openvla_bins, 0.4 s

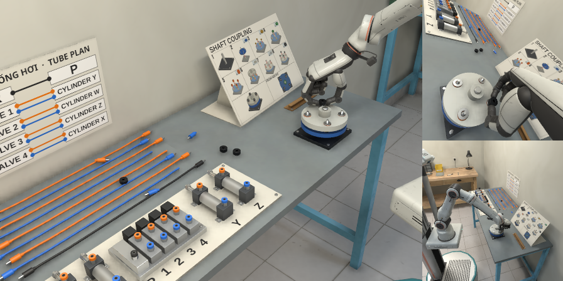R 376 -121 1584, 4 83 56, -100 -1 8, 9, tips 22 44 155, 28 85 156, 9 63 99, -14 59 88, -31 59 79. Base. Camera 880, -4 -83 -56

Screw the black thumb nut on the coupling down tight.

128 128 128 128 128 128 28 128 118 130 126 138 130 128 128 128 128 128 128 128 128 128 128 128 128
